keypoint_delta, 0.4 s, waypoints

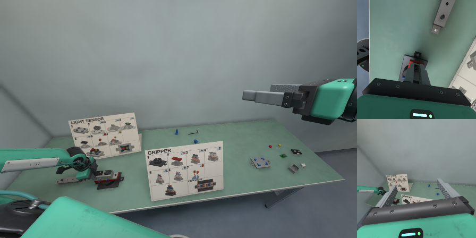R 201 129 256, -51 32 80, 86 11 51, 110. L -486 700 320, 0 100 1, -23 -1 97, 14. Base. Head 15 40. Camera 1636, 0 64 77, 100 0 0

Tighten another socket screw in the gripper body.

R500500500500500499500500500 L500500498490501494511500503 B500500500
